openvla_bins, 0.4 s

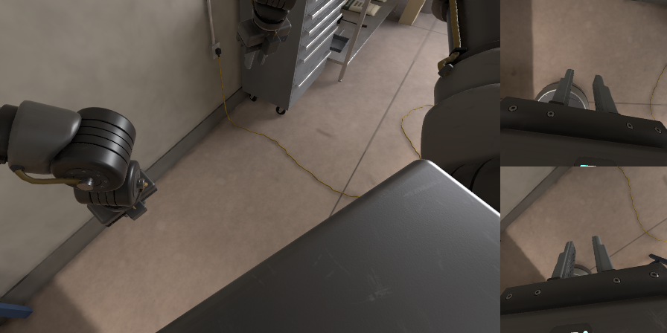R 12 -276 632, -19 26 95, 86 -41 29, 28. L -267 90 552, -27 33 91, 68 -60 42, 32. Base. Camera 686, 0 -57 -82

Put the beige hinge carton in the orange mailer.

127 128 128 128 128 128 66 128 127 128 128 128 128 74 147 129 143
